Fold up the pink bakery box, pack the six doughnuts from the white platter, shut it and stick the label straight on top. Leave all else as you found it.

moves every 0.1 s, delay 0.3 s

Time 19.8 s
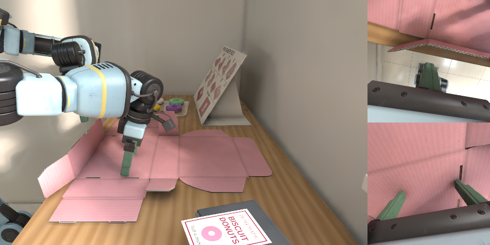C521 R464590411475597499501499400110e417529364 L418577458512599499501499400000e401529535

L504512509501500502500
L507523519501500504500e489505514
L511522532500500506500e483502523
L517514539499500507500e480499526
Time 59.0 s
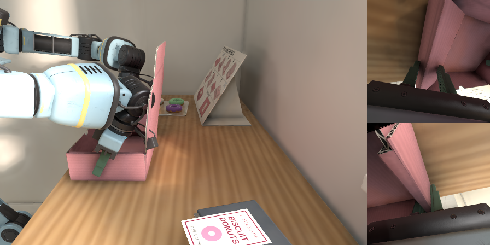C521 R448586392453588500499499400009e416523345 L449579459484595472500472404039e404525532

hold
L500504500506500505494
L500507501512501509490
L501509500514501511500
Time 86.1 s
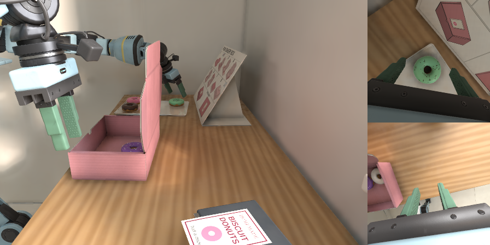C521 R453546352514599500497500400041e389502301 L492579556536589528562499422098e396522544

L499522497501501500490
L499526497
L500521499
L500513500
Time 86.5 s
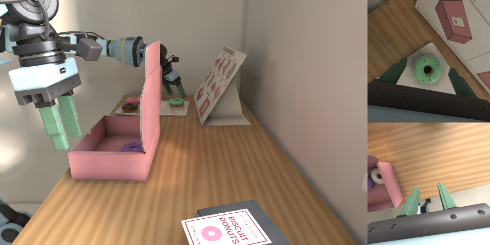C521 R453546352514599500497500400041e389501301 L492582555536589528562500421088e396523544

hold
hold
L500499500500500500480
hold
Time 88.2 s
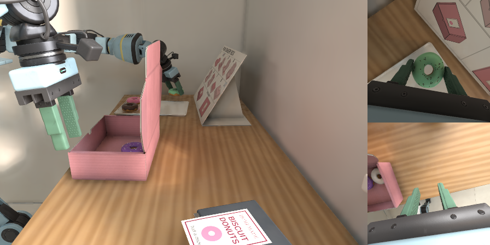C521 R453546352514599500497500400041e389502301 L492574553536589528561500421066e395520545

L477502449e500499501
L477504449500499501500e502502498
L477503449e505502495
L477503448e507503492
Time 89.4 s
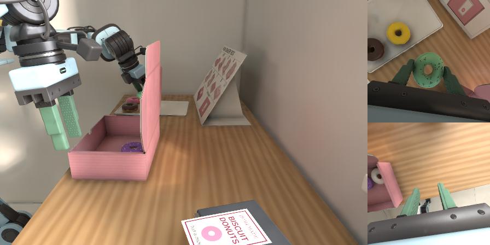C521 R453546352514599500496500400041e389502301 L465566493536589529563500422064e400517540

L508501445e520502451
L512501448e517501450
L512501457500500500500e512500456
L510501467
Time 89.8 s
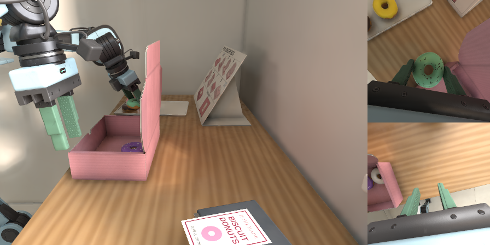C521 R453546352514599500496500400041e389502301 L462567470535589529564500423064e409518523

L506500482
L502500494
hold
hold
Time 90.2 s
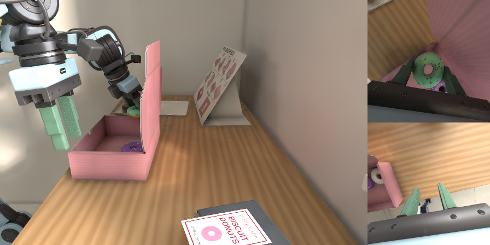C521 R453546352514599500496500400041e389501301 L466567451535589530564501423064e415518504

L501514500
L502529499499499500500
L501540499
L500542500e498519497
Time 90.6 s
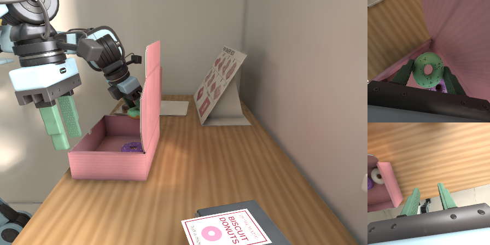C521 R453546352514599500497500400041e389502301 L467567449535589529564500423064e415518503

L500538500
L500527500500500500516
L500514500
hold
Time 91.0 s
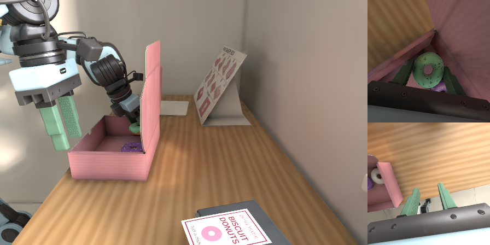C521 R453547352514599500497500400041e389502301 L467583449535589529565500424064e414526502

hold
hold
hold
L500488500
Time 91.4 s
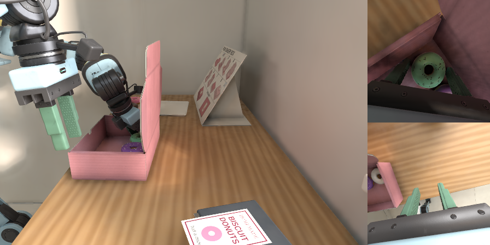C521 R453546352514599500497500400041e389502301 L467590449535589529565500424080e413530501

L500476500
L500463500
L499456501e503475504
L497453508500502501500e501474513
L493459519499503503503e498478524
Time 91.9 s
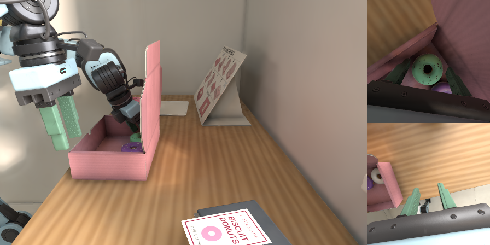C521 R453546352514599500497500400041e389502301 L467583449535589529565500424080e414528502

L489477534498505505500e492489539
L487491544497507506503e486496549
L484500549497508507500e481501552
L484501549497508507503e477501551
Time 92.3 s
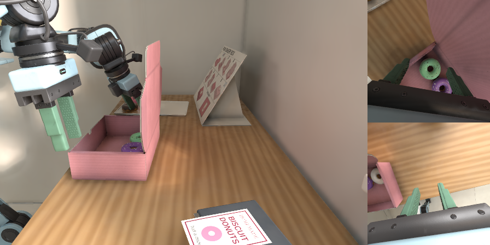C521 R453547352514599500497500400041e389502301 L465565454533590527562500421083e414518507

L484501549496508507500e474499549
L484501549496507507500
L484501550497507507500
L485501549497508507505
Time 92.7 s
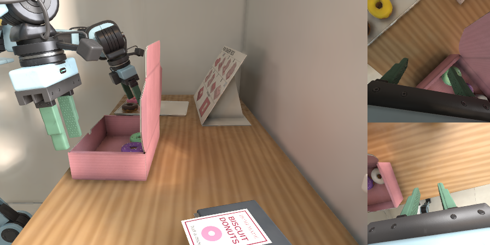C521 R453546352514599500497500400041e389501301 L459564476527594519552502415089e406517529

L485501549497508507500
L484501549497508507503
L484501549497508506500
L485501549497508506500e468495524
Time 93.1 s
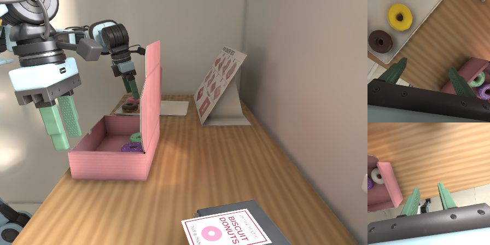C521 R453546352514599500497500400041e389502301 L452565497519598511541502409094e394517548

L485503549497507507500e469494521
L486506546497507507503
L489518536497506505500
L493530524498503503500
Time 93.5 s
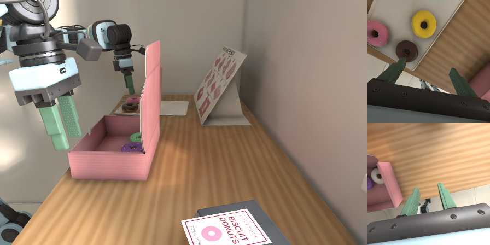C521 R453546352514599500497500400041e389502301 L445565518510599505530501405097e379517560

L497534513
L500528506
L500516502
L500506500
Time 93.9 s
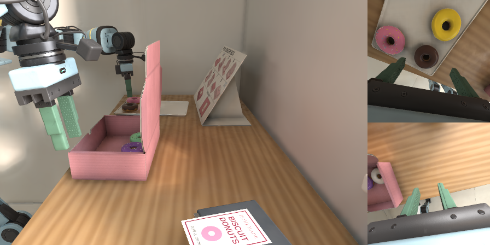C521 R453546352514599500497500400041e389502301 L441575532503600500523499403100e370518565

hold
hold
L501511500501501500494
L501522500501501500488
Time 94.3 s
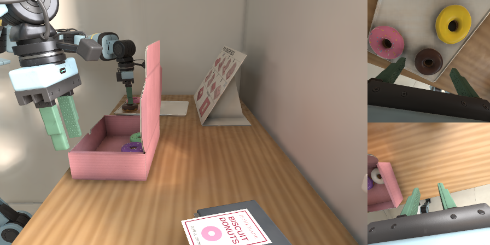C521 R453546352514599500496500400041e389502301 L441581533503600500523500403100e369520566

L501526500
L501523500
L500514500
hold
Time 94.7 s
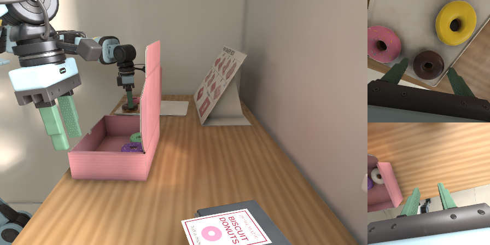C521 R453546352514599500497500400041e389502301 L441587533503600501522501403088e370522565

hold
L500503500500500500480
hold
L499502502
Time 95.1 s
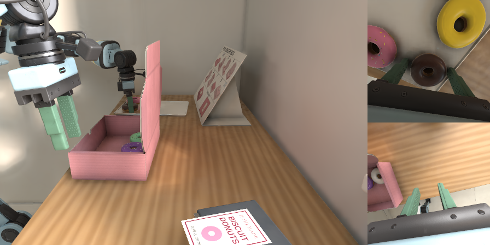C521 R453546352514599500497500400041e389502301 L441591533504600501522500403088e370524565

hold
hold
hold
L500490499
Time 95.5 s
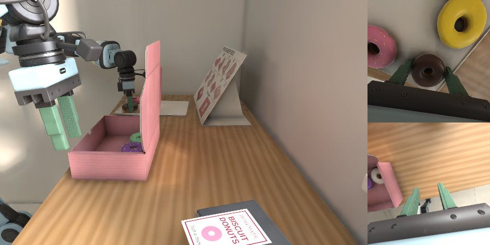C521 R453546352514599500497500400041e389502301 L441591533504600501522500403070e370524565

L500477498e501490501
L500462498500500500497e500485502
L499454496500500500496e501486501
L499454486500500500509e506488498
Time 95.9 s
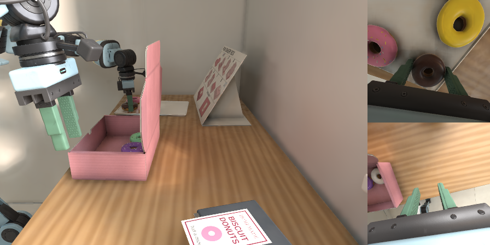C521 R453547352514599500497500400041e389502301 L441588533504600501522500403068e370523565

L500462474500500501497e513490494
L501478462e519496490
L502492452e524500486
L502500448e528502482
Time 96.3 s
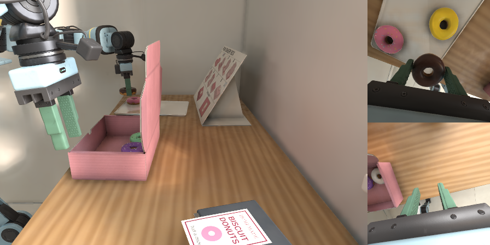C521 R453546352514599500497500400041e389502301 L441570529504600501522500403067e370517565

L502501447e528503480
L501501447e529503477
L501501448e529502475
L501501448
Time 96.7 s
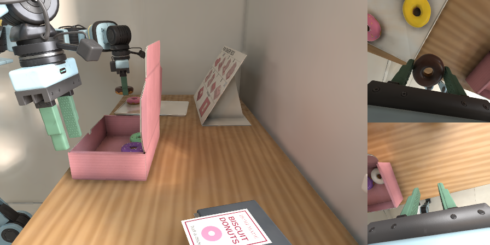C521 R453547352514599500496500400041e389502301 L442566508503600501522500403064e380517559

L502500447
L502501447
L502502448
L502501448e525501461
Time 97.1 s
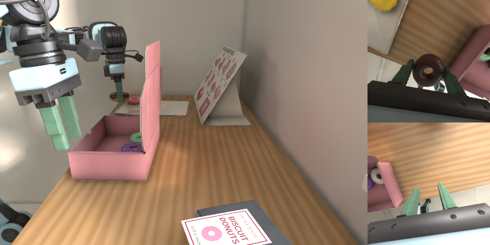C521 R453546352514599500496500400041e389502301 L442567485504600501522500403064e393518548

L501500448e523498460
L501500447e521498458
L501502448
L502501449
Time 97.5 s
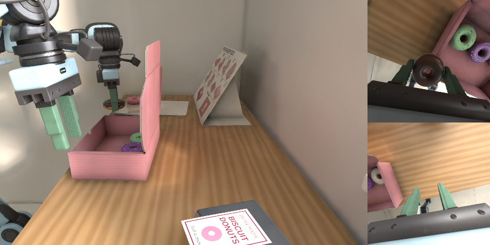C521 R453546352514599500497500400041e389502301 L443567463504600501523500403064e405519532

L502501452
L501501458500500500500
L501500467
L500500482
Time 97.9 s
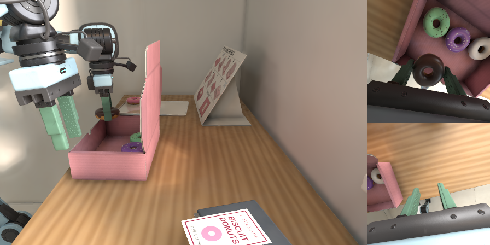C521 R453546352514599500496500400041e389502301 L444568440504600501523500403064e413519513

hold
hold
hold
L503514500e499504500
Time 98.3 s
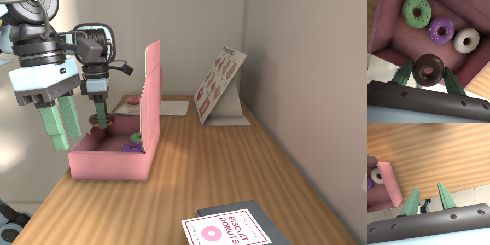C521 R453546352514599500496500400041e389502301 L444568428504600501523501403064e415519500

L505529499e498512499
L503541500e498519499
L501544500499500500500e497522500
L500538500
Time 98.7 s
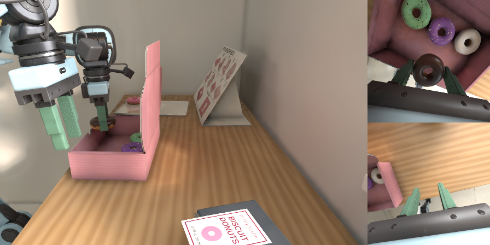C521 R453546352514599500497500400041e389502301 L445572429504600501523500403064e415520500

L500527500500500500515
L500515500
hold
hold
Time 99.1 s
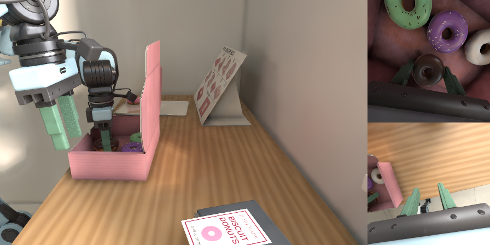C521 R453546352514599500497500400041e389502301 L445587429503600500522500403064e414528500

hold
hold
L500488500
L500474500
L500459500
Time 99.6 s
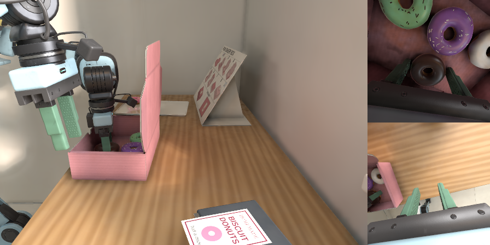C521 R453546352514599500497500400041e389502301 L445591429503600501522500403079e413531499

L499452502e504474504
L499453513500499500500
L499463527500497500503
L499479541500495500500
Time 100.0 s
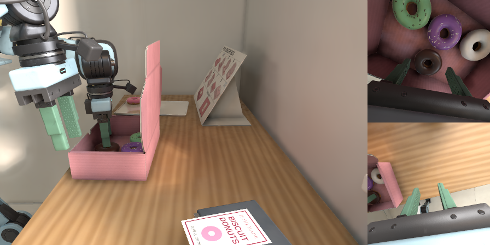C521 R453546352514599500497500400041e389502301 L445578429503600501523500403079e414526500

L499493551500494500504
L499500556500494501500e485498547
L499501555500494501500
L499500555500494500500
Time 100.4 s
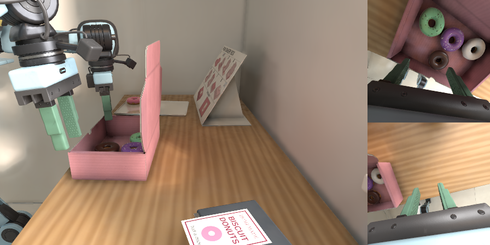C521 R453546352514599500497500400041e389502301 L445565442504600501528500404084e414518510

L498501555501494500504
L498500555501494500500
L499500554500493500500
L499500554500493500500e472495535
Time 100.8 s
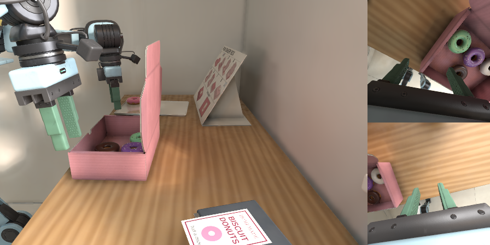C521 R453547352514599500497500400041e389502301 L444565466504600501536499407088e406518530

L499500555500494500503
L499500555500494500500
L498501555500494500500
L499500555501493500500
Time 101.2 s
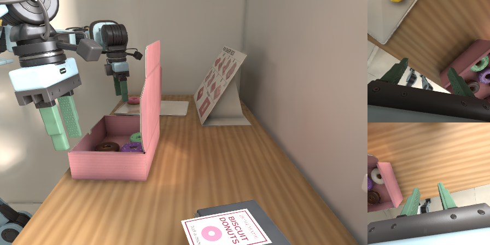C521 R453547352514599500497500400041e389502301 L444565490504600501545500411091e394518547

L499500554501493500504
L499501554500494500500
L499501555500494500500e475495515
L499500556500493500500e477494513
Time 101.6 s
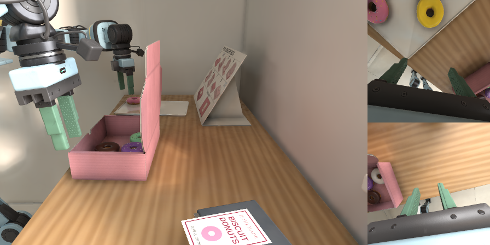C521 R453546352514599500497500400041e389502301 L443565514504600502554500416095e381517558

L499500555500493500504e481496510
L498501554501494500500e484498508
L499503552501494500500e487498506
L499516542500495500500
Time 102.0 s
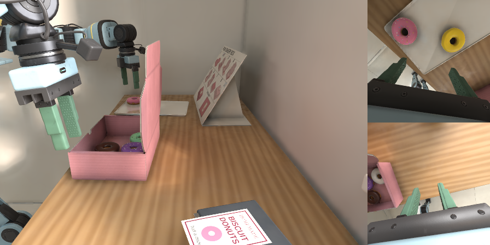C521 R453547352514599500497500400041e389502301 L443565538503600502562499421099e371516565

L500529530500497499500
L501534517
L501530507
L500518501
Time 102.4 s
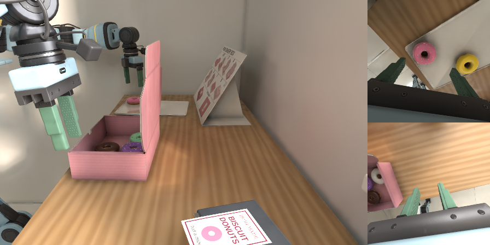C521 R453546352514599500497500400041e389502301 L442570558503600502568500426099e365515568

hold
L500500500
hold
L499502499500499500494
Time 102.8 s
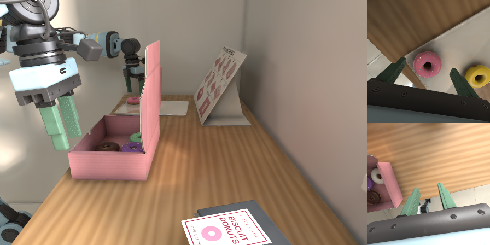C521 R453546352514599500497500400041e389502301 L442580561503600502568500426099e364519568

L497511497
L494520495501499501490
L495524496
L498521498
L500513500
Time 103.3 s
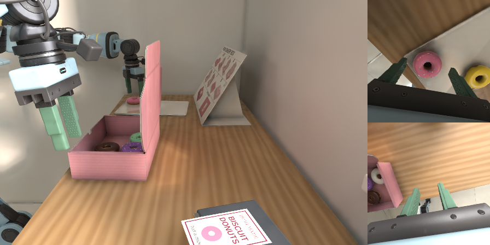C521 R453546352514599500497500400041e389502301 L442582561504600503568500427093e364519568

hold
hold
L501502500500500499480
hold
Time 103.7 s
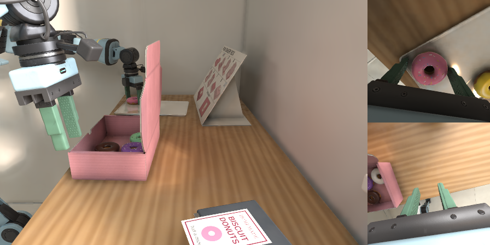C521 R453546352514599500497500400041e389502301 L440590560502600504569501427088e364522568

hold
hold
hold
hold
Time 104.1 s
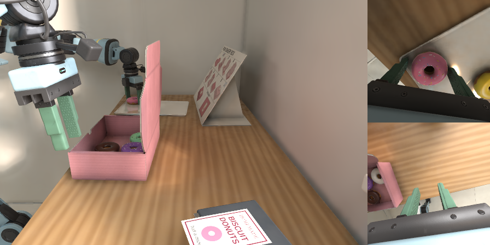C521 R453546352514599500497500400041e389502301 L440590560503600504569501428088e364522568

L501501499499500500496
hold
hold
L500489499
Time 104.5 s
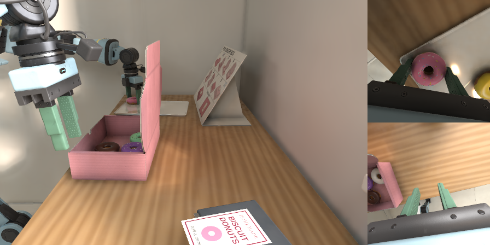C521 R453546352514599500497500400041e389502301 L440591560503600504569501428069e364522568

L500475498
L500459498
L500451495500501500497e498484502
L501454483500501500496
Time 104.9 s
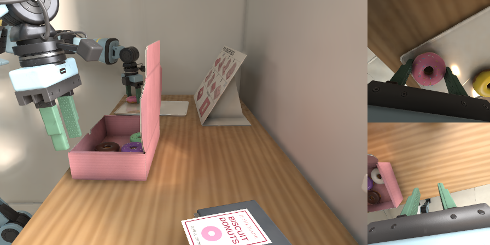C521 R453547352514599500496500400041e389502301 L440588559503600503569500428067e363521568

L502465468500500500509
L503482455500500501497
L503494449
L503501445
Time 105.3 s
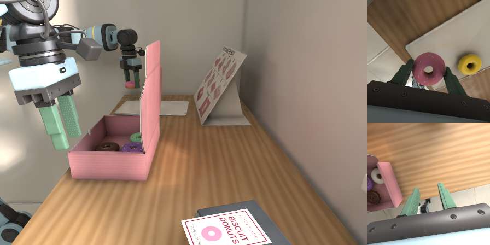C521 R453546352514599500497500400041e389502301 L441569554503600503569500427065e363516569

L504502444500501500500
L504502445e528501484
L504502445e529500482
L504501445
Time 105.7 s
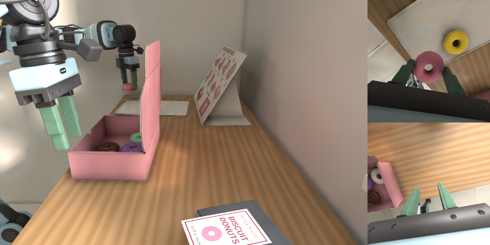C521 R453546352514599500496500400041e389502301 L442566532503600503568500427064e370516565

L503501445
L504501445
L504502445
L504502446500501501500e530501468
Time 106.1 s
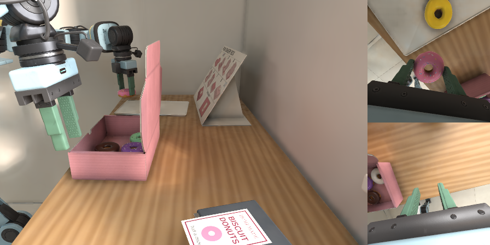C521 R453546352514599500496500400041e389502301 L444567508503600504568500427064e383517558

L504501445e529499466
L504500445e528500463
L503501445e525502461
L504501446e523501459
